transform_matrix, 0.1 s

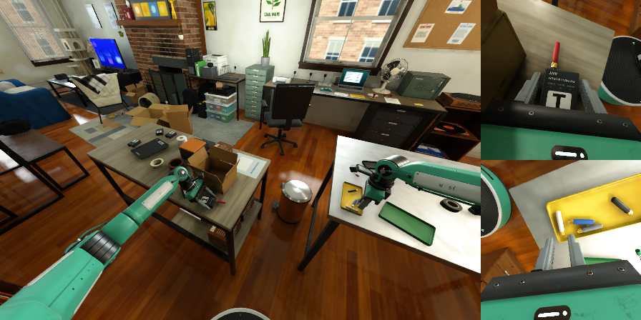R 534 -512 135, 0 0 -100, 81 -59 0, 24. L 629 154 18, -17 -65 -74, -97 26 0, 67. Base. Head 0 40. Camera 140 -1 709, 76 0 -65, 0 -100 0
right matrix: 0.586 0.810 -0.004 0.534 0.810 -0.586 0.002 -0.512 0.000 -0.005 -1.000 0.135; gripper: 0.024
left matrix: -0.194 -0.967 -0.168 0.629 -0.719 0.256 -0.646 0.154 0.667 -0.005 -0.745 0.018; gripper: 0.067
base: 0.000 0.000 0.000
head: -0.001 0.698

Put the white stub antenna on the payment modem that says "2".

right matrix: 0.586 0.810 -0.004 0.534 0.810 -0.586 0.003 -0.512 0.000 -0.005 -1.000 0.135
left matrix: -0.195 -0.967 -0.166 0.629 -0.719 0.256 -0.646 0.154 0.667 -0.007 -0.745 0.022
head: 0.001 0.698
